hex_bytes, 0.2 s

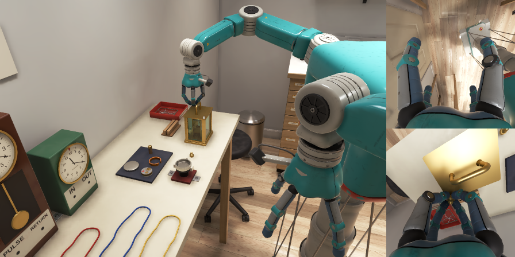R -14 466 1000, -1 100 0, -100 -1 1, 10, tips 0 -12 122, 12 0 122, 0 12 123, -12 0 123. L 176 370 322, 0 100 0, -40 0 92, 126, tips 0 73 123, 73 0 123, 0 -73 123, -73 0 123. Base. Camera 604, -2 51 86, 100 3 0

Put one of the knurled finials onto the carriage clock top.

7F88058157FD805BA3FFF800800800800800800800800800800800800800800800800800800000800800800800800800800800800800800800800800800
